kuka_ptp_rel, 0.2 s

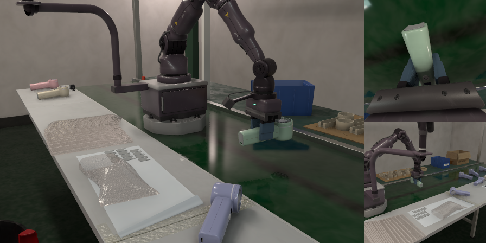R joints 7 51 15 94 -20 38 -63, 446 35 820, 0 0 -100, -99 14 0, 30. Camera 1130 -602 1114, -84 47 -27, 49 87 -2

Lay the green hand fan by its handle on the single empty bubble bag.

PTP_REL {A1 4.03, A2 -4.32, A3 -0.76, A4 2.48, A5 2.62, A6 1.20, A7 1.78}
GRIP(0.0)
